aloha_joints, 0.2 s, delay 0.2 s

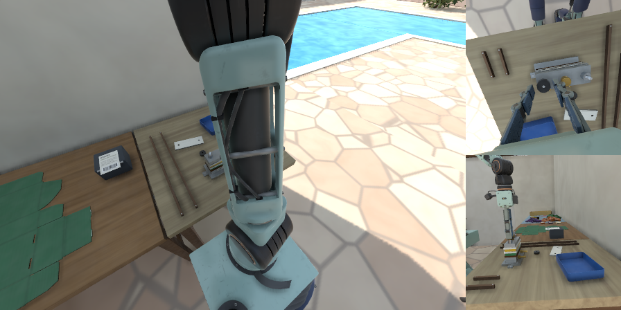R joints -12 12 -41 117 11 54 140, 389 -162 154, 0 1 -100, -9 100 1, 47. Torso joints 294. Camera -16 94 625, 54 -34 -77, -54 -84 0
[-0.209, 0.218, -0.714, 2.048, 0.193, 0.941, 2.446, 0.34, 0.294]

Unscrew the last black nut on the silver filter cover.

[-0.219, 0.236, -0.720, 2.059, 0.203, 0.917, 2.512, 0.34, 0.294]
